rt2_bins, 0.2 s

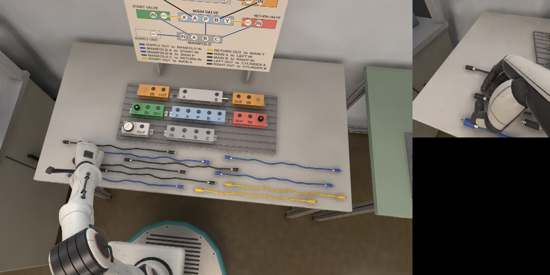R 480 384 2, -12 52 -85, 99 0 -14, 11, tips 24 43 155, 25 90 156, 9 62 105, -14 57 94, -30 56 85. Base. Camera 220 -192 1230, 32 3 -95, 10 -100 0

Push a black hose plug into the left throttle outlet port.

0 131 128 127 128 128 128 234 128 128 128 128 128 128 128 128 128 128 128 128 128 128 128 128 128 128
